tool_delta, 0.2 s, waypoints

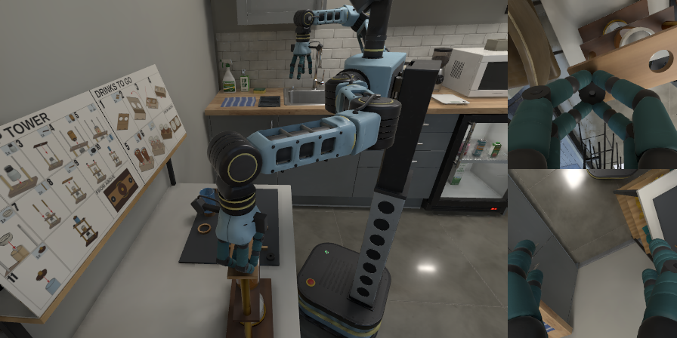R 209 241 1275, 0 100 0, -55 0 -84, 112, tips 19 -66 131, 19 66 131, -19 66 131, -19 -66 131. L -35 402 346, 0 100 0, 40 0 92, 0, tips 19 7 130, 19 -8 131, -19 -8 131, -19 8 131. Base. Camera 719, -2 50 86, 100 3 0

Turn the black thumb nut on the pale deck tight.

R500500500500500500500 L499500501500500561500t500500500i500501499m500500500r500500500 B500500500
